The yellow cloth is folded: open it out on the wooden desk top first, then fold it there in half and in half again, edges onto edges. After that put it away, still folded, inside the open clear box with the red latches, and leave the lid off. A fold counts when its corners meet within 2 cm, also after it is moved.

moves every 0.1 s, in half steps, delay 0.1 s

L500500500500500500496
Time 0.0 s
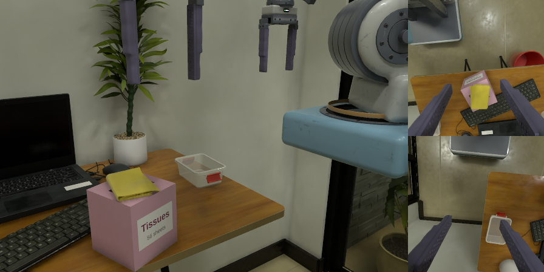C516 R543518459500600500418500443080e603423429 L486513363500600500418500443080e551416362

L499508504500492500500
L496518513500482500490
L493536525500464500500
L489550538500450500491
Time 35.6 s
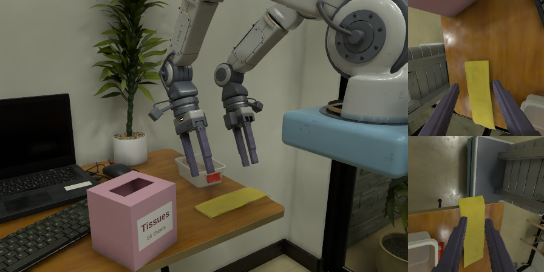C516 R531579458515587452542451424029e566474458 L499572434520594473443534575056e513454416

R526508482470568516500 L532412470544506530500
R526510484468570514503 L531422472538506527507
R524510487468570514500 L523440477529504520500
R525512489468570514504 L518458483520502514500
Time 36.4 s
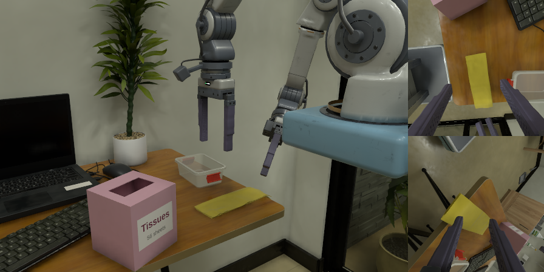C516 R539582453454563437492427433043e583473476 L505556428500600500443500582080e528430397

R519528504461566513500
R513540508457562514500 L500500500
R510550513455558514500
R508552515455554512500
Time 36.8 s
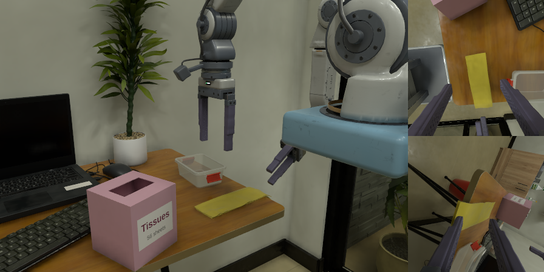C516 R542588454429544446478412457043e590487485 L505556428500600500443500582080e528430397

R508546515461544511500
R506536511471534508500
R503522508482520504500
hold
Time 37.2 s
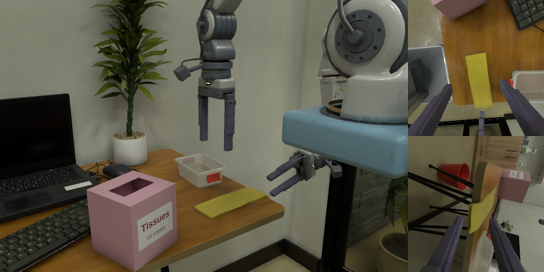C516 R543595456416531456476405480043e594502488 L505556428500600500443500582080e528430398

hold
hold
R487504496500498500500
R475508491500496500500
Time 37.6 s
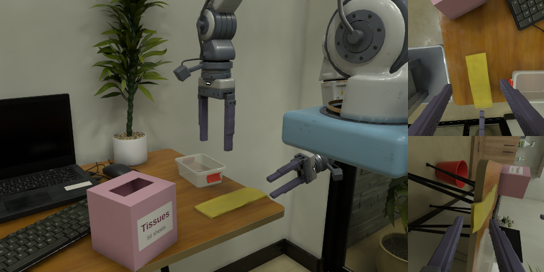C516 R542595456415530456475405481043e594503488 L505556428500600500443500582080e528430398

R466508484
R463506481
R465504478500498500500
R471500480
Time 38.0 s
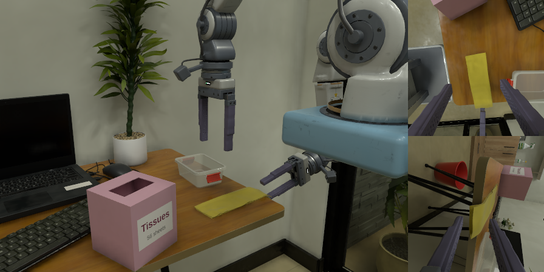C516 R537597453416530455476405481043e589504485 L505556428500600500443500582080e528430398

R480494486
R493486493
R500482500
R504482503
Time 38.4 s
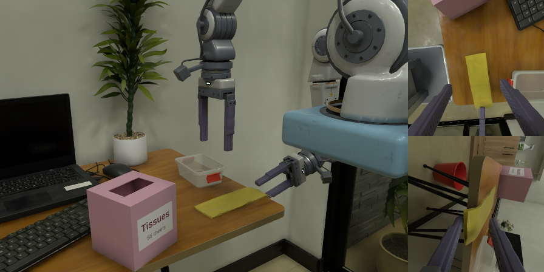C516 R534595452416530454476405481043e586502483 L505556428500600500443500582080e528430398

R505488505
hold
hold
R500498500500500500489
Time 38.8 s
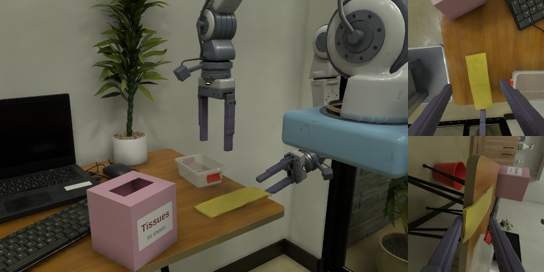C516 R535594452416530454476405481043e587501484 L505556428500600500443500582080e528430398

hold
R502500500
hold
R502500500500500500484
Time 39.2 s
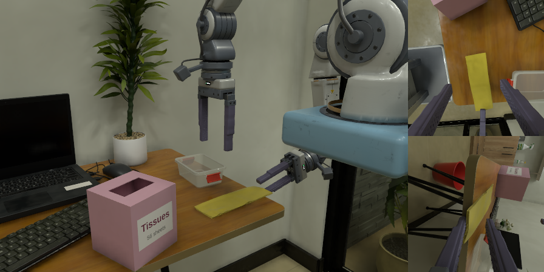C516 R535593452416530454476405481032e587501484 L505556428500600500443500582080e528430398

R500502500
R498504500500500500484
hold
hold
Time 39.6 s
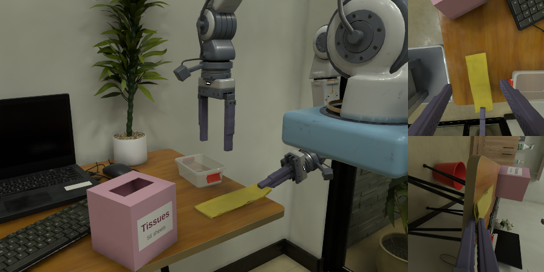C516 R535594452416530454476405481003e587501484 L505556428500600500443500582080e528430398

hold
R497488496509500489500 L484494488
R493474493519500477500 L465486476
R487460490531500462500 L438474458
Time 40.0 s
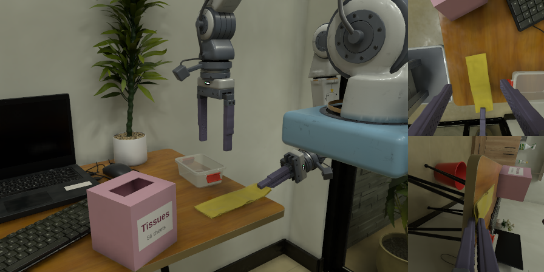C516 R535592452418536456471407477003e585496483 L503555427500600500443500582080e528429396

R482452486538500451500 L418466444
R475448481539498442500 L402460432
R468448474538498436500 L393458425500500500497
R462452473538498434500 L391464420
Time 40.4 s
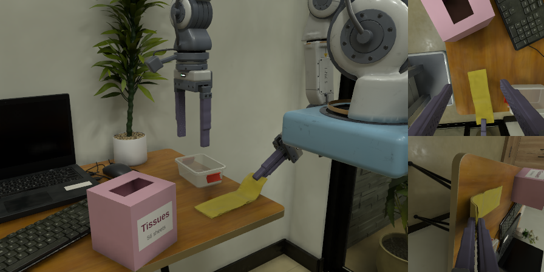C516 R531585449434567466446427458003e576469467 L488549417500600501443500582079e523428388

R460456473536498437500 L390472418
R465466478533498445500 L398480419498500500497
R470476484528498456500 L409488423
R472484490524498467500 L414492427498500500497
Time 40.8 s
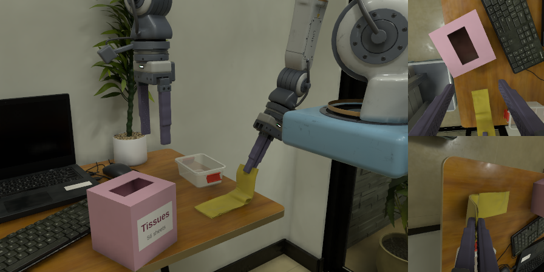C516 R525579444461590480428456446003e571452446 L471545403501600500443500582074e517429381

R475490491521498473500 L411494425
R477492491519500477500 L409494421500500502497
R480494488517500480500 L409494419
R482496486516500482500 L413494423500500502497
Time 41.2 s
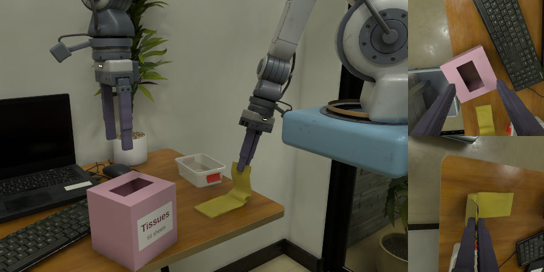C516 R521577442474596490424473441003e569451437 L457544390500600500443500582068e509432375

R482496486518498482500 L427494437
R482496484521498479500 L445496453498500500497
R477498477527498474500 L466496470
R470502472536498469500 L482498486500500500497
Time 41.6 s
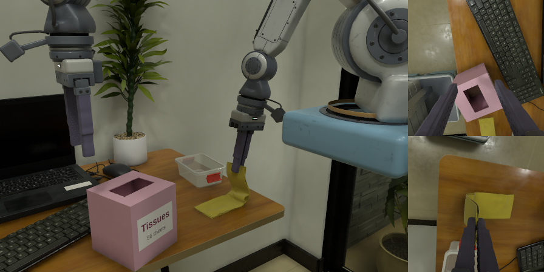C516 R518577439486599500423489438003e566452430 L447543381500600500443500582062e504435371

R461508467542498466500
R455516464546500464500 L498500498500500500497
R453526462542500466500
R450534460537500471500 L500500500500500500497
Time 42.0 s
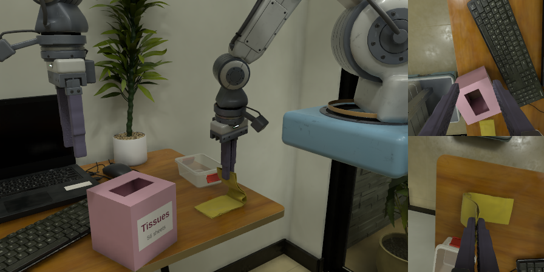C516 R511579433505597523424519438003e557463417 L446543381500600500443500582056e503436371

R455544462529500476500
R457552463521500479500 L502500502500500500497
R462552469514500484500
R468546474511500489500 L500500500500500500497
